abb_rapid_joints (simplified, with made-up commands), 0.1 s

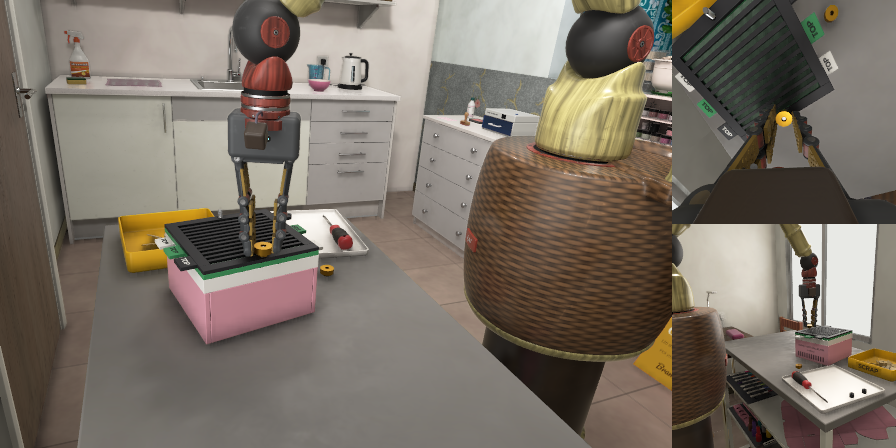R joints -21 27 29 88 0 36 110, 583 217 151, 0 0 -100, -100 -3 0, 25. Torso joints 370. Camera 510 848 434, -4 -93 -37, -100 2 7
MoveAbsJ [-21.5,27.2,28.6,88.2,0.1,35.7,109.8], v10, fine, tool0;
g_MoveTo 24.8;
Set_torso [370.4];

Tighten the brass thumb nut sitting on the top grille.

MoveAbsJ [-21.4,27.2,28.7,88.1,0.8,35.6,137.6], v10, fine, tool0;
g_MoveTo 22.9;
